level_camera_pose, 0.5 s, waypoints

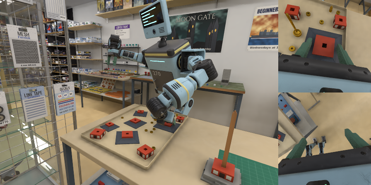R -238 72 1241, -14 98 -11, -58 0 81, 110. L 168 353 731, 41 64 65, 85 0 -53, 70. Base. Camera 386, 1 25 97, 100 -3 0
R441518560486598489442500581110 L542588433541564565585500447070 B500500500

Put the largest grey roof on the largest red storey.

R441518560487599490442500581110 L542588433540564565585500447047
